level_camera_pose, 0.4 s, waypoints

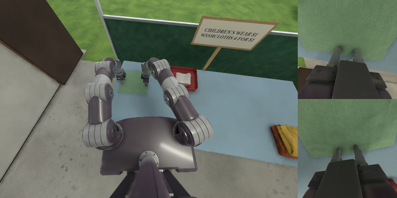R -21 822 550, 0 100 1, 10 0 99, 41. L -249 822 572, -1 100 0, -11 0 -99, 41. Base. Camera 836, 0 91 42, 100 0 0
R495706387500600501510500599041 L438706393499600500489500401041 B500500500

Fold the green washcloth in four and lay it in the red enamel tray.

R495707387499600501510499599037 L438707393499600500489500401036
